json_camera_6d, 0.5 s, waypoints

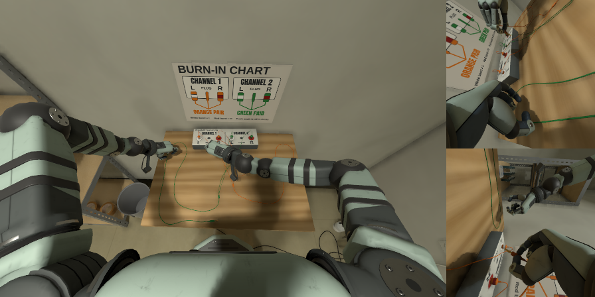R -42 -9 743, -12 -26 96, -94 -27 -19, 0, tips 15 29 90, 16 44 92, 6 37 56, -9 35 50. L -250 34 793, -8 43 90, -84 46 -29, 13, tips 14 -21 90, 14 -57 91, 6 -37 62, -8 -34 55. Base. Head 0 57. Camera 724, 0 -54 -84
{"right": {"position": [-0.042, -0.009, 0.743], "rotation": [-0.307, 0.927, 0.215, -0.944, -0.268, -0.194], "gripper": 0.000, "thumb": [0.015, 0.029, 0.090], "index": [0.016, 0.044, 0.092], "middle": [0.006, 0.037, 0.056], "ring": [-0.009, 0.035, 0.050]}, "left": {"position": [-0.250, 0.034, 0.793], "rotation": [0.542, 0.776, -0.322, -0.836, 0.462, -0.295], "gripper": 0.013, "thumb": [0.014, -0.021, 0.090], "index": [0.014, -0.057, 0.091], "middle": [0.006, -0.037, 0.062], "ring": [-0.008, -0.034, 0.055]}, "base": [0.000, 0.000, 0.000], "head": [-0.001, 0.998]}

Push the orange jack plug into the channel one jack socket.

{"right": {"position": [-0.068, -0.060, 0.774], "rotation": [-0.004, 0.910, 0.414, -0.980, 0.078, -0.182], "gripper": 0.000, "thumb": [0.016, 0.031, 0.089], "index": [0.016, 0.042, 0.090], "middle": [0.006, 0.037, 0.057], "ring": [-0.009, 0.035, 0.050]}, "left": {"position": [-0.250, 0.034, 0.793], "rotation": [0.542, 0.776, -0.322, -0.837, 0.462, -0.294], "gripper": 0.014, "thumb": [0.014, -0.022, 0.091], "index": [0.014, -0.057, 0.092], "middle": [0.006, -0.037, 0.062], "ring": [-0.008, -0.034, 0.055]}, "base": [0.000, 0.000, 0.000], "head": [-0.001, 0.998]}
